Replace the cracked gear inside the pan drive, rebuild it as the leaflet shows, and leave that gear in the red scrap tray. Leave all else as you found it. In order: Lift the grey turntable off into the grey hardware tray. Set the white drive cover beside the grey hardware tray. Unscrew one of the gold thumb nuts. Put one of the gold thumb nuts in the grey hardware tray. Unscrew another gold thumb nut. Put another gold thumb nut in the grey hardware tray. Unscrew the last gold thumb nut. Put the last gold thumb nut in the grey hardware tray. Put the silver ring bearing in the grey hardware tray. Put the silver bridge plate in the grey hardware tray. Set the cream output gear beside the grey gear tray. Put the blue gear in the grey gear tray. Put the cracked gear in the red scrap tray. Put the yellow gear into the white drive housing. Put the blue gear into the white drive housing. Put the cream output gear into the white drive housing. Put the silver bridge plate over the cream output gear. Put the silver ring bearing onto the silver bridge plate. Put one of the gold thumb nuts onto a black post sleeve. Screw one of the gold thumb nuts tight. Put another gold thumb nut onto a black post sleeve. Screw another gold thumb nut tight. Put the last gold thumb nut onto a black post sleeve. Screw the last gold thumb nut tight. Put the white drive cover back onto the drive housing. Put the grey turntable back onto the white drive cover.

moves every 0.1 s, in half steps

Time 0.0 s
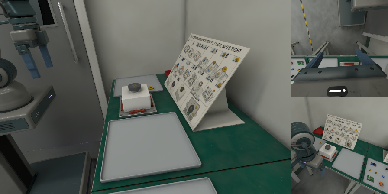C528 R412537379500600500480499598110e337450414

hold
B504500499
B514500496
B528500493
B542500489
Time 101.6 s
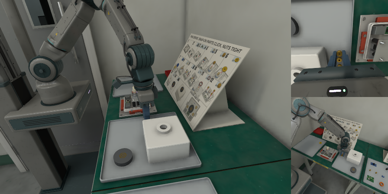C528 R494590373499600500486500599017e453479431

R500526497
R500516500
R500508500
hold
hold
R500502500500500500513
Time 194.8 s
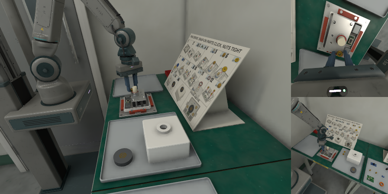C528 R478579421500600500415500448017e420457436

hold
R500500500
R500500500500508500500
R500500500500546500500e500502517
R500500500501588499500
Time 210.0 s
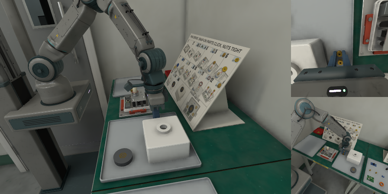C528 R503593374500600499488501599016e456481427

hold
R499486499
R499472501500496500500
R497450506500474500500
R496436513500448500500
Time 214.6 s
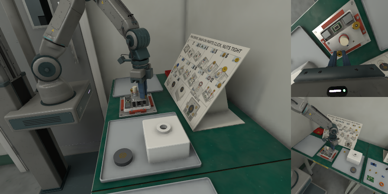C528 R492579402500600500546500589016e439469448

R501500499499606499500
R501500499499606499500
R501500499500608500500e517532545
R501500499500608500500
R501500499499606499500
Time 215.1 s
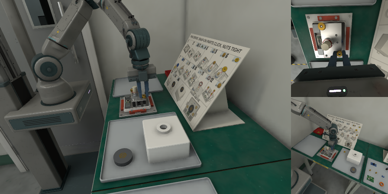C528 R492580402499600500600501508016e443476459

R501500499499606499500e517536542
R501500499499606499500
R501500499499606499500
R501500499500608497500e516542535
R501500499499604499500
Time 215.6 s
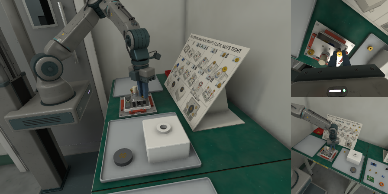C528 R492580402500600501561501421016e448487469

R501500499499580499500
R500500500499552499510
R500500500499526499500
hold
R499502499500502500500
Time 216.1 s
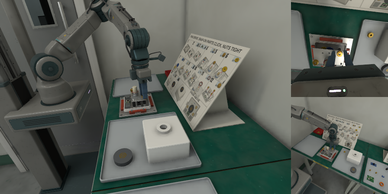C528 R492580402500600500531500405026e449491472

R500500500500492500500
R500500500500454500500e496488490
R499500499499412501500
R499500499499392501500
R500498500500390500500e484458465
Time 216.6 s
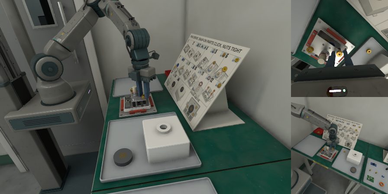C528 R492580402500600500582500443026e447485468

R500500500501390501500
R500500500500388503500
R499498499500390500500e483464460
R500498500500390500500
R500500500500390500500
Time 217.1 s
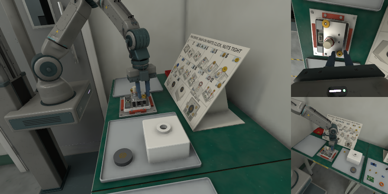C528 R492580402500600500591500542026e442475458

R500500500500390500500
R499500499499390501500e484474462
R500500500499388501500
R501500501500388500500
R500498500500390500500e486480460
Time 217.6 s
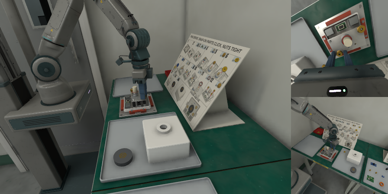C528 R492580402500600500509500600026e438467445

R500498500500390500500
R500500500499390501500
R500498497499390501500e489488466
R500498500500390500500
R500500503500390500500
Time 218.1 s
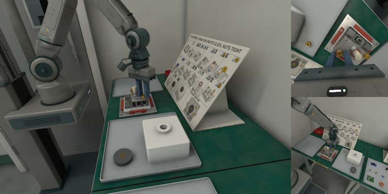C528 R492579402500600500419500558026e434463435

R499500499500390500500e491492472
R500498500499390501500
R500500500499394501500
R500500500500418500500
R500498500500446500500
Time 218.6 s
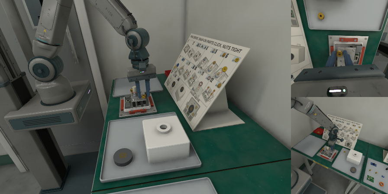C528 R492579401500600500404500473026e432462428

R500498500500474500500
R500500500
hold
R499500501500500500474
R500500500
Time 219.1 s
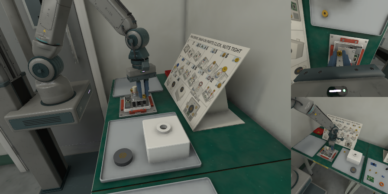C528 R492579402500600500406500465017e432461427

hold
hold
R500500500500508500500
R500500500500548500500
R500500500500588500500
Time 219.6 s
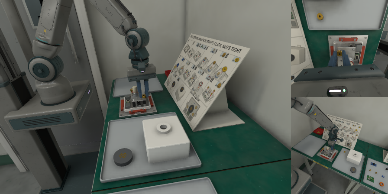C528 R492579402500600500401500489016e432462428

R500500500501606499500e510508533
R500500500501610499500
R500500500500610500500
R500500500500610500500
R500500500500612500500e511512537
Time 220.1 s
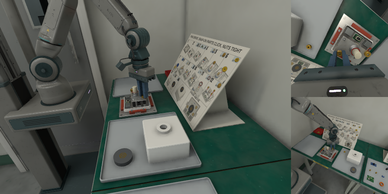C528 R492579402500600500440500580016e435464436

R500500500500612500500
R500500500500610500500
R500500500500610500500e513518541
R500500500499610499500
R500500500499610499500
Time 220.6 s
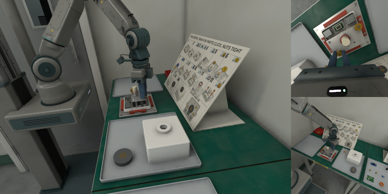C528 R492579402500600500539500592016e438468447

R501500499501610499500e518526544
R501500499501610499500
R501500499499610499500
R500500500499612499500
R500500500499612499500e518536544
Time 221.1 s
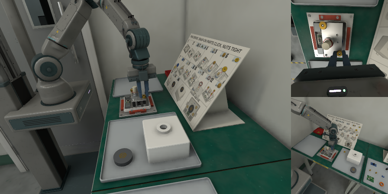C528 R492579402500600500599500512016e442476458

R500500500500610500500
R500500500500610500500
R500500500499610499500e517544540
R500500500499610499500
R500500500499606499500
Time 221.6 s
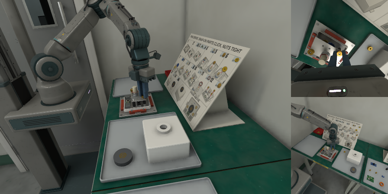C528 R492579402500600500561501421016e447487469

R501500499499582499500e514534525
R501500499499554499510
R501500499499526499500
R500500500500508500500
hold
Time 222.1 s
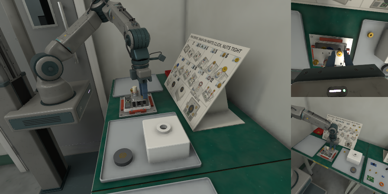C528 R492579402500600500530501405026e449492472

hold
hold
R500500500500454500500
R499500499500408500500e486466477
R499500499500390500500
R500500500499388501500
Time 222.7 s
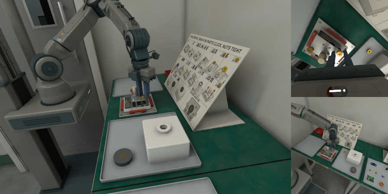C528 R492580402500600500582500443026e447486468

R500500500499388501500e483460466
R499500499500390500500
R500500500500390500500e483464460
R500498500500390500500
R500498500499390501500
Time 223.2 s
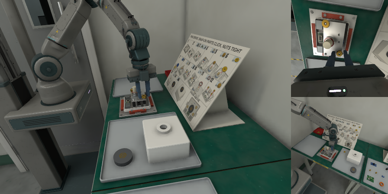C528 R492580402500600500591500542026e442475457

R499498499499390501500e484472459
R500500500501390501500
R501500501501390501500
R500500500500390500500e486478460
R500500500500388500500
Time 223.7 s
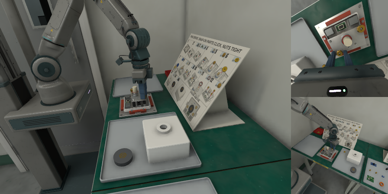C528 R492580402500600500509500600026e438468446

R500500500499388501500
R500498497500390500500
R500498500500390500500e487488467
R499500501500390500500
R499500501500390500500
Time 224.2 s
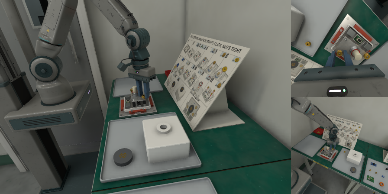C528 R492579402500600500419500558026e434464436

R499500499500390500500
R500500500500390500500e493492473
R500500500499394501500
R500500500499418499500
R500500500500448500500
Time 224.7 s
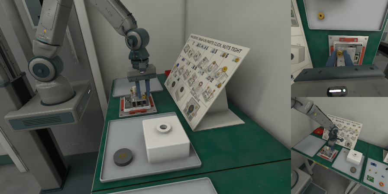C528 R492579402500600500404500473026e432462428

R500498500500474500500
hold
hold
R500500500500500500474
hold
